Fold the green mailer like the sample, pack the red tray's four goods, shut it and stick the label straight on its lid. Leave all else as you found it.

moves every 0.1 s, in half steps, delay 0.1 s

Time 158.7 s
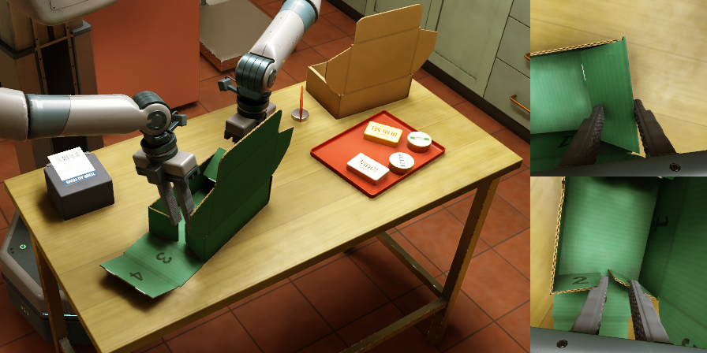C541 R477768519524596487581473448031e383683502 L508770561496600493557508582043e540688644

hold
hold
hold
hold
hold
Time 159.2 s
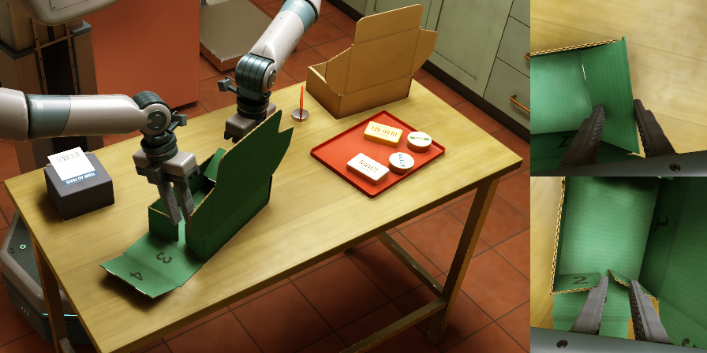C541 R477768519524596487581473448031e383683502 L508771561496600493557508582043e540688644

hold
hold
hold
hold
hold
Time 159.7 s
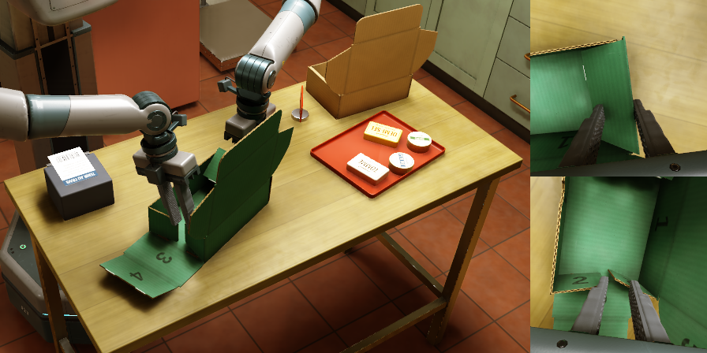C541 R477768519524596487581473448031e383683502 L508771561496600493557508582042e540688644

hold
hold
hold
hold
hold
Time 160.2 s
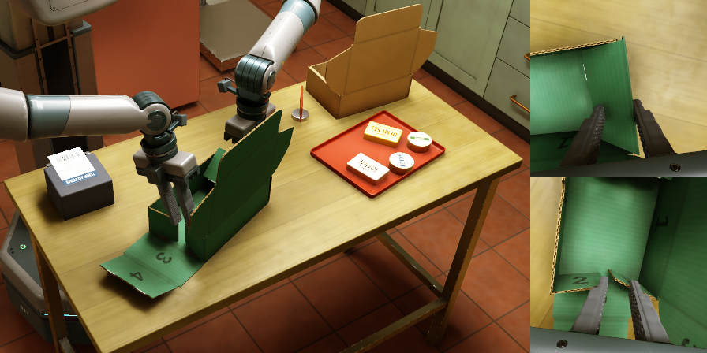C541 R477768519524596488581473448031e383683502 L508771561496600493557507582042e540688644

R487538498501504507500 L518536524
R487538496501506507500 L513528513514500492500
R485538493501508507500 L506518503
R483538491501508507500 L502510493
R483536491503510506500 L503514494
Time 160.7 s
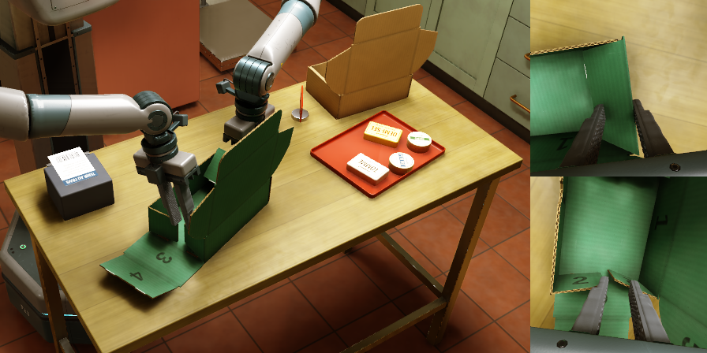C541 R477768519523596487580473446032e383683502 L509772562499600498557502582028e538688640

R483538491 L499514493503502497490
R483538491501508504500 L501518501501500499490
L501522504500500500490
L504524507500500500490
L506526509499500501490
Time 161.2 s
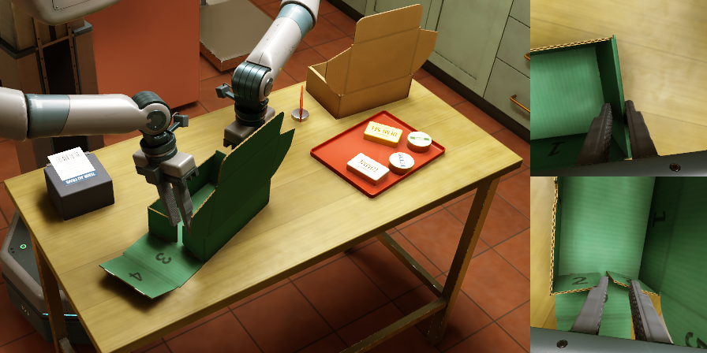C541 R476768518523596486578473443031e382683501 L510774562501600500558500582018e538688639

L504524507499500501491
L504522507499500501493
L501520504500500500494
L500518503500500500495
hold
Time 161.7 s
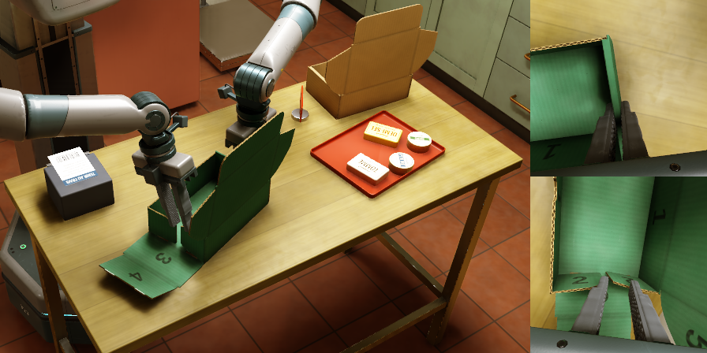C541 R476768517524596486577472443031e382683501 L510775563500600500558500581008e538689640

hold
hold
hold
hold
hold
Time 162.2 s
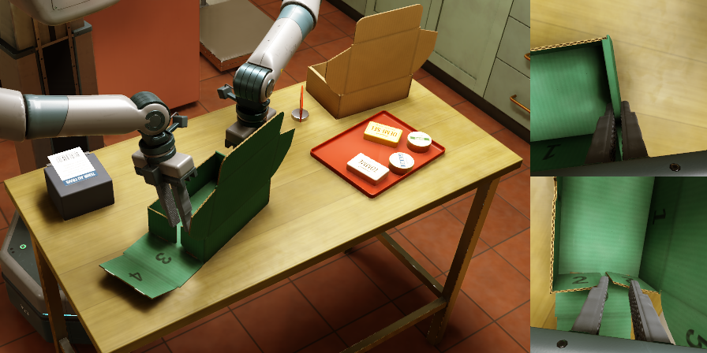C541 R476768517524596485577472443031e382683501 L510775563500600500558500581008e538689640

R487500498
R486466500503500506500
R490440513503492500500
R497426525499482490490e473462490
R502444540496474482500e462474490
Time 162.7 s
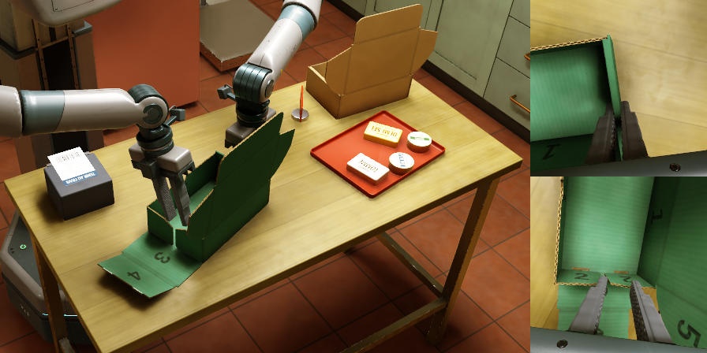C541 R474760518525596487580472446025e379679500 L510775563501600500558500581008e539689641

R505468545496470476494
R504486550496468473500
R504492550496466470494
R503494552496466470500
R506494552496466470496
